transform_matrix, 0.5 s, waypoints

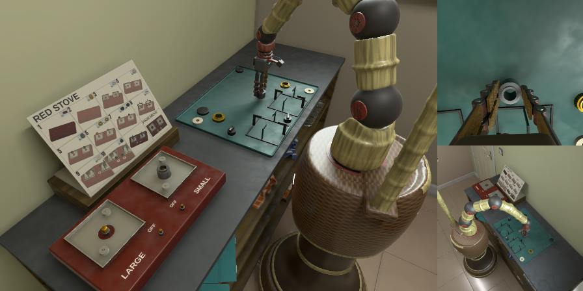R 426 -459 58, 0 0 -100, -26 -97 0, 42. Base. Camera 235 768 816, 24 -70 -67, -95 -31 -2
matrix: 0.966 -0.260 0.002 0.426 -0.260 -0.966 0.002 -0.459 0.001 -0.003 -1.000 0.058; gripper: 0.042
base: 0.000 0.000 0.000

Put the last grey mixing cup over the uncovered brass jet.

matrix: 0.966 -0.260 0.000 0.477 -0.260 -0.966 0.003 -0.287 -0.001 -0.003 -1.000 0.107; gripper: 0.036
